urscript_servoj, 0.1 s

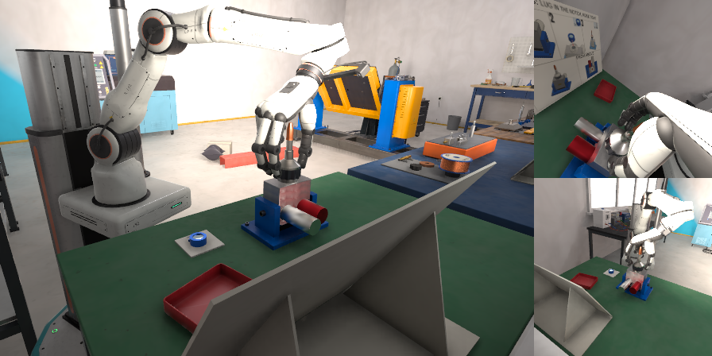R joints -17 26 72 -77 129 79, 621 42 163, 2 0 -100, -32 -95 0, 66, tips 22 23 176, 34 110 178, 9 110 178, -14 57 93, -30 55 85. Torso joints 395. Camera 927 -580 381, -47 81 -34, 86 51 3
servoj([-0.2942, 0.4598, 1.2546, -1.3393, 2.2466, 1.3709])
rq_move(131)
set_thumb([0.022, 0.023, 0.176])
set_index([0.034, 0.110, 0.178])
set_middle([0.009, 0.110, 0.178])
set_ring([-0.014, 0.057, 0.093])
set_little([-0.030, 0.055, 0.085])
set_torso([0.395])

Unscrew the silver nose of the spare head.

servoj([-0.2724, 0.5420, 1.1361, -1.4287, 2.4640, 1.3449])
rq_move(154)
set_thumb([0.022, 0.031, 0.176])
set_index([0.034, 0.101, 0.177])
set_middle([0.009, 0.101, 0.177])
set_ring([-0.014, 0.057, 0.094])
